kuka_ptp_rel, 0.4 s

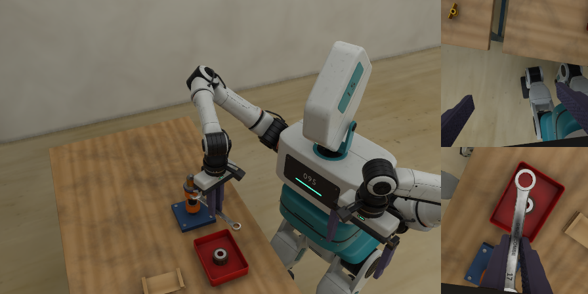R joints 140 38 -118 111 -53 83 148, 382 -164 190, 1 0 -100, 100 6 1, 17. L joints -2 133 44 115 -34 98 -132, 279 247 300, 0 0 -100, 0 -100 0, 128. Torso joints 276. Base. Camera 924 501 1129, -50 -59 -63, -76 65 0

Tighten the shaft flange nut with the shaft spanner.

R: PTP_REL {A1 4.84, A2 9.00, A3 -2.34, A4 4.98, A5 -0.52, A6 3.64, A7 5.24}
R: GRIP(9.0)
L: PTP_REL {A1 0.02, A2 -0.10, A3 -0.05, A4 0.02, A5 -0.05, A6 0.02, A7 -0.03}
